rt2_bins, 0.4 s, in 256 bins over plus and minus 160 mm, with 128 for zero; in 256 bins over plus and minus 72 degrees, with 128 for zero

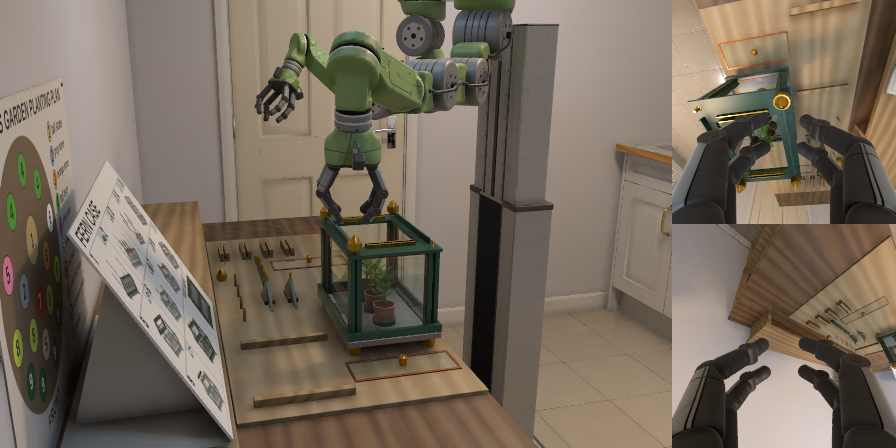R 500 -349 329, 49 41 -77, -64 77 0, 32, tips 18 -24 146, 18 25 147, -18 24 147, -18 -24 147. L 498 591 266, -4 -20 -98, 98 -18 0, 33, tips 18 25 146, 18 -24 147, -18 -24 146, -18 24 146. Base. Camera 779 1637 550, -23 -94 -27, -97 24 -1

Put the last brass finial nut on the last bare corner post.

0 128 127 128 128 128 128 189 128 128 128 128 128 128 128 128 128 128 128 128 128 127 129 128 128 128 189 128 128 128 128 128 128 128 128 128 128 128 128 113 160 114
